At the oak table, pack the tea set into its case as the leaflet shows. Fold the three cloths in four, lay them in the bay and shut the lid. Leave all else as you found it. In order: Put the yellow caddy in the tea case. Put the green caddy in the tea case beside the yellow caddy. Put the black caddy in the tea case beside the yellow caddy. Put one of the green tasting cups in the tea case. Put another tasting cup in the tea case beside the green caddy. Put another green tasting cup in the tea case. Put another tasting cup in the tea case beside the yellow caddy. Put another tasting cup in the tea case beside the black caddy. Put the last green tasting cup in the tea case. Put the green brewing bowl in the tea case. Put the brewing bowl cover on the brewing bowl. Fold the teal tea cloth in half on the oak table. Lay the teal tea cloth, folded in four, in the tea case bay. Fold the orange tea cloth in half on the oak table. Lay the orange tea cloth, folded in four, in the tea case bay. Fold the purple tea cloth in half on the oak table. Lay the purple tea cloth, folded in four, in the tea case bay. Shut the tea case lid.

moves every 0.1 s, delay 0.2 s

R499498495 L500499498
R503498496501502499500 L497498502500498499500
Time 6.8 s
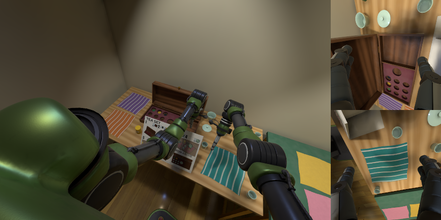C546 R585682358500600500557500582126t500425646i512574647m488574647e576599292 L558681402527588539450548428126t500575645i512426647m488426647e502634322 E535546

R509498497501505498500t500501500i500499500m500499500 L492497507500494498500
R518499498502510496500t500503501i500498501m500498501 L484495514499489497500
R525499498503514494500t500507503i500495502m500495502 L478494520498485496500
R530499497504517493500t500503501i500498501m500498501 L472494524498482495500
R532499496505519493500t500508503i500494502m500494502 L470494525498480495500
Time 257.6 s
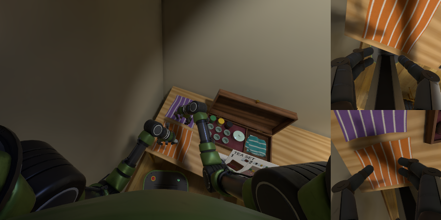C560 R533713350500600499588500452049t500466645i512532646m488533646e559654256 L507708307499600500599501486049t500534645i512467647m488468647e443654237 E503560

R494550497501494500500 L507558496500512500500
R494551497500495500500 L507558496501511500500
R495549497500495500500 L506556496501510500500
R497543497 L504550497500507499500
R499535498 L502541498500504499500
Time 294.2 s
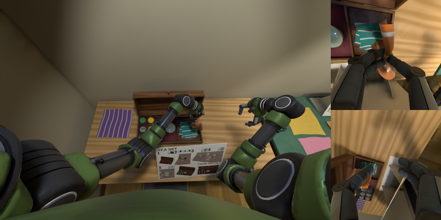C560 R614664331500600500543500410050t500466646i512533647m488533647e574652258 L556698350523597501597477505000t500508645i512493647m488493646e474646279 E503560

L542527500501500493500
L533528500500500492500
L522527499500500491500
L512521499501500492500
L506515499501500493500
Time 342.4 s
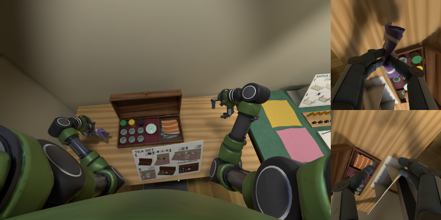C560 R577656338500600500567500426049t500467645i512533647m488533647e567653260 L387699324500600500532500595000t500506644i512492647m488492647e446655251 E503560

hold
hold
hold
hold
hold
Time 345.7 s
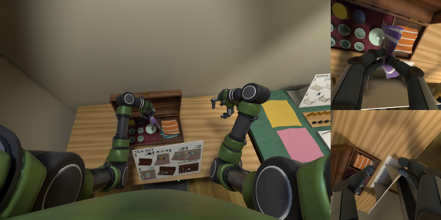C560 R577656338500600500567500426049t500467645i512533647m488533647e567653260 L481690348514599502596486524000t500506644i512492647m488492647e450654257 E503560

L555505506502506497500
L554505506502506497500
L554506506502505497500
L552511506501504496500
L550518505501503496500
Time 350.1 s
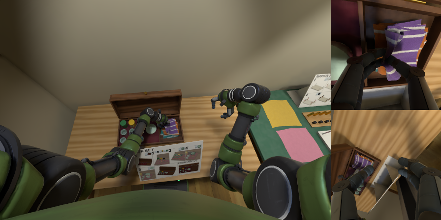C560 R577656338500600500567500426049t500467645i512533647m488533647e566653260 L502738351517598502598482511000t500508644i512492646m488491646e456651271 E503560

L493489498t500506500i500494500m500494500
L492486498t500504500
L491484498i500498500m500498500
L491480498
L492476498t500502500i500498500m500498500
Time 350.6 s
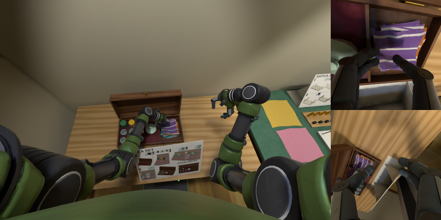C560 R577656338500600500567500426049t500467645i512533647m488533647e566653260 L499734351517598502598482511026t500522645i512479647m488479647e455652268 E503560

L493473498501501500500
L494469498502502501500t500504500i500496500m500496500
L494461498504503502500t500505500i500495500m500495500
L494452499507504502500t500503500i500496500m500496500
L494455500509507504500t500505500i500494500m500494500
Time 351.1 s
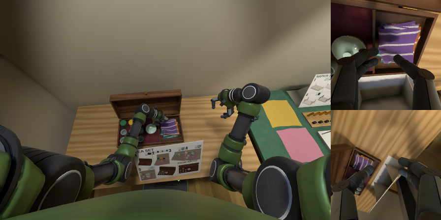C560 R577656338500600500567500426049t500467645i512533647m488533647e567653260 L496724350517598503598482510031t500525646i512477647m488477647e453653264 E503560

L495464500511511505500t500503500i500496500m500496500
L496474501512514506500t500505500i500495500m500495500
L497479501513515506500
L498482501513514507500t500505500i500496500m500496500
L497483501513514507500i500497500m500497500
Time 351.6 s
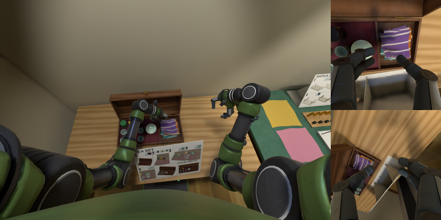C560 R577656338500600500567500426049t500467645i512533647m488533647e567653260 L493706351512598515599488495044t500531646i512470647m488470647e452654259 E503560

L497483501513514507500t500504500i500496500m500496500
L497483501513515506500t500503500i500496500m500496500
L497483501512515506500t500504500i500495500m500495500
L497483502512514507500
L497483502513514507500t500504500i500496500m500496500
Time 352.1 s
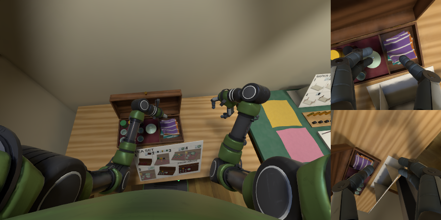C560 R577656338500600500567500426049t500467645i512533647m488533647e566653260 L492699352508594532596502472054t500536646i512465647m488465647e452654255 E503560

L497483502513514507500t500504500i500496500m500496500
L497484501513514506500t500504500i500496500m500496500
L497484501512514507500t500504500i500496500m500496500
L497485502512514508500t500504500i500496500m500496500
L498486502511514510500t500504500i500496500m500496500
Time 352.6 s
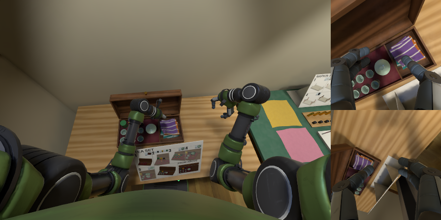C560 R577656338500600500567500426049t500467645i512533647m488533647e566653260 L491691354507587549587518454065t500542646i512460647m488460647e451655252 E503560

L499488503510513511500i500496500m500496500
L499490503510512513500t500504500i500496500m500496500
L499490503510512514500
L499491502509512514500t500504500i500496500m500496500
L500490502509512514500
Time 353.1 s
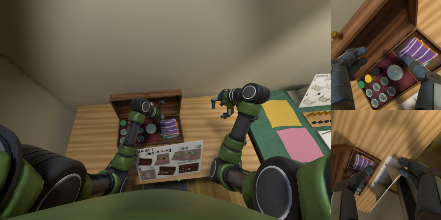C560 R577656338500600500567500426049t500467645i512533647m488533647e567653260 L490685356506579561571539442075t500547646i512454647m488454647e451655251 E503560

L500491503509511514500t500504500i500496500m500496500
L500491503509511514500
L499491503509511514500t500504500i500496500m500496500
L499491503509511514500
L499491503509512514500t500504500i500496500m500496500
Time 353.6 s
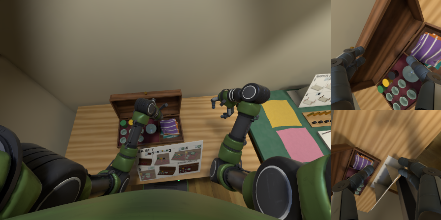C560 R577656338500600500567500426049t500467645i512533647m488533647e567653260 L490681358502570571549561438085t500552646i512450647m488450647e451655251 E503560

L500491503509512514500
L499491503509512514500t500504500i500496500m500496500
L499491503509511514500
L499491503509511513500t500503500i500496500m500496500
L499492502508510512500
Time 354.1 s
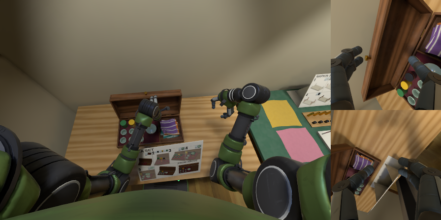C560 R577656338500600500567500426049t500467645i512533647m488533647e566653260 L490677360501560580523577441094t500556646i512445647m488445647e451655250 E503560

L500493501507508510500t500502500
L499495501505506507500
L499496501504504505500
hold
hold
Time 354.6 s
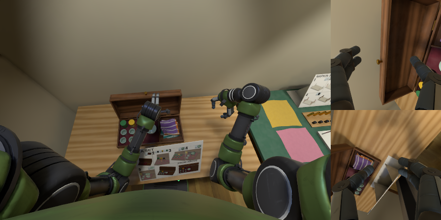C560 R577656338500600500567500426049t500467645i512533647m488533647e566653260 L490674361503551586501586449101t500559646i512442647m488442647e451655248 E503560

hold
hold
B497507503
B492518508
B486531513
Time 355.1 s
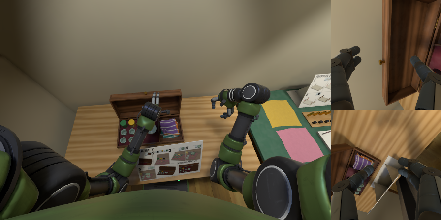C560 R577656338500600500567500426049t500467645i512533647m488533647e566653260 L490674362504550587498587450101t500560646i512442647m488442647e450655248 E503560

B481542518
B477551522
B475556524
B474557525
B475555524
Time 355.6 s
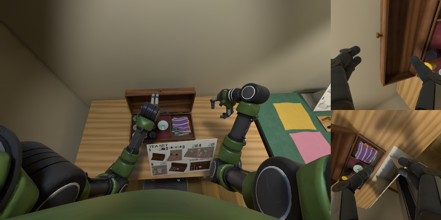C560 R576656337500600500567500426049t500467645i512533647m488533647e569653260 L489674361504550587498587450101t500560646i512442647m488442647e452655248 E503560

B477549522
B481542519
B485532515
B491520509
hold
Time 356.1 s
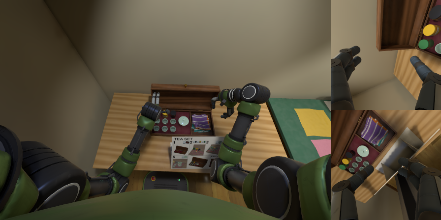C560 R578656338500600500567500426049t500467645i512533647m488533647e570653261 L491674362504550587498587450101t500560646i512442647m488442647e454655250 E503560

hold
hold
hold
hold
hold
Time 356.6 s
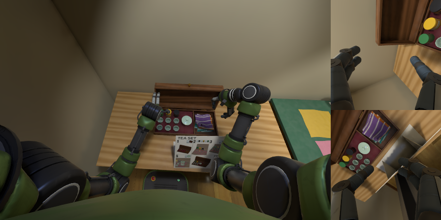C560 R577656338500600500567500426049t500467645i512533647m488533647e566653260 L490674362504550587498587450101t500560646i512442647m488442647e450655248 E503560

hold
hold
hold
L502500500
hold
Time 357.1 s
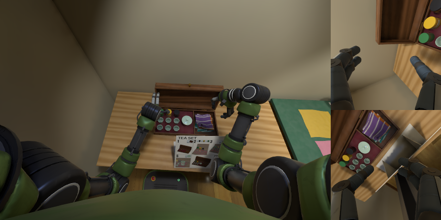C560 R577656338500600500567500426049t500467645i512533647m488533647e567653261 L490674362504550587498587450101t500560646i512442647m488442647e451655248 E503560

hold
L499499504498500500500
L499500511496500500500
L500500522493500500500
L502500529491500500500
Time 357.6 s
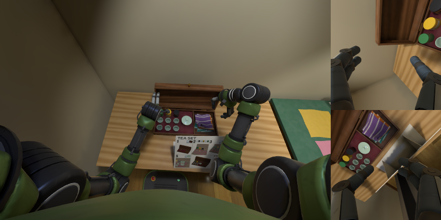C560 R577656338500600500567500426049t500467645i512533647m488533647e566653260 L490674362504551586498586449101t500560646i512442647m488442647e451655249 E503560

L503499534490500500500
L502500535490500501500
L502500534489500501500
L501500533489500501500
L501502532490500500500
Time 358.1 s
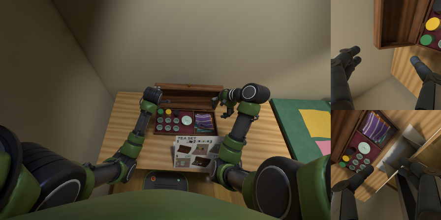C560 R577656338500600500567500426049t500467645i512533647m488533647e566653260 L491675376503562578497578438101t500560646i512442647m488442647e457653265 E503560

L501505532490500500500
L501510531491500500500
L501514529491500500500
L501518528492500501500
L501520527492500501500
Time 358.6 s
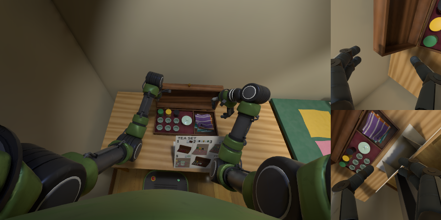C560 R577656338500600500567500426049t500467645i512533647m488533647e566653260 L492678390503574567497567426101t500560646i512442647m488442647e463646284 E503560

L501521525493500500500
L500522524493500500500
L500524521494500500500
L500526519494500500500
L500528516495500500500
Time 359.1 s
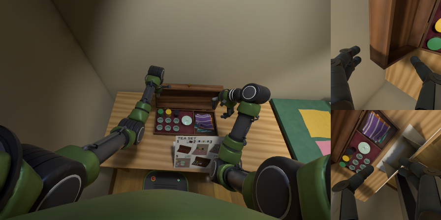C560 R577656337500600500567500426049t500467645i512533647m488533647e566653260 L492687402502581558497558419101t500560646i512441647m488442647e466637299 E503560

L500528514
L500525511498500500500
L500520508
L500514506
L499509503
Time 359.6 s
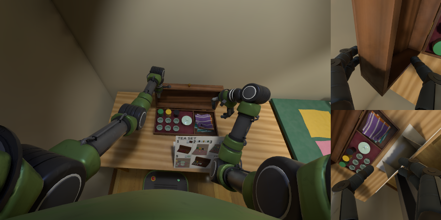C560 R577656337500600500567500426049t500467645i512533647m488533647e566653259 L492700409502585553496553415101t500560646i512441647m488442647e468626312 E503560

L499504500
L499501499
hold
hold
hold
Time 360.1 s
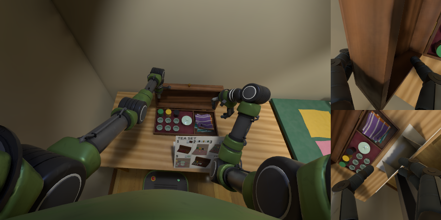C560 R577656337500600500567500426049t500467645i512533647m488533647e566653260 L493703411502585553497553415101t500560646i512441647m488442647e469620316 E503560

hold
hold
hold
L498498497
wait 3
L499498496
L499497492t500497500i500502500m500502500
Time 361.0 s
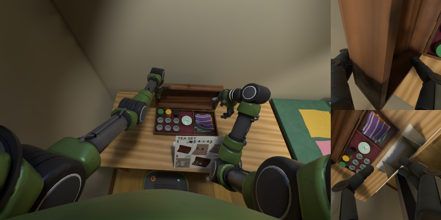C560 R577656337500600500567500426049t500467645i512533647m488533647e566653260 L492703411502585553497553415101t500560646i512441647m488442647e469621316 E503560

L499497487t500499500i500501500m500501500
L499495483t500495500i500504500m500504500
L498494481t500486501i500511501m500511501
L498493480t500484501i500513501m500513501
L498493480t500479500i500518501m500518501
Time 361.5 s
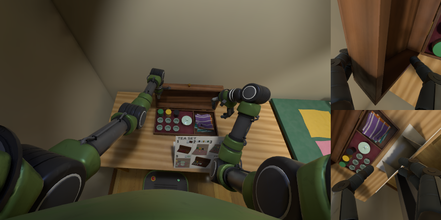C560 R577656337500600500567500426049t500467645i512533647m488533647e566653259 L492702408502585553497553415099t500558646i512442647m488442647e468626311 E503560

L499493480t500489500i500512501m500512501
L499494480t500510499i500498499m500498499
L499494481t500511499i500498499m500498499
L499494481t500511499i500495499m500496499
L498493481t500502499i500500499m500501499
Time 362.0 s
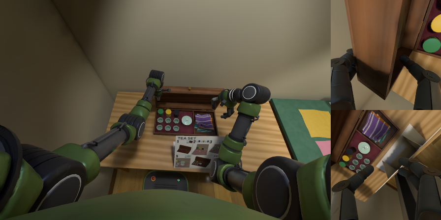C560 R577656337500600500567500426049t500467645i512533647m488533647e566653260 L492699400502585553497553415068t500539647i512455648m488454648e466634303 E503560

L498493481i500501499
L498493481501500500500t500498500i500500499m500500499
L499495481t500495500i500504501m500504501
L499496481t500489500i500509501m500509501
L499496483501500500500t500483498i500515500m500515500
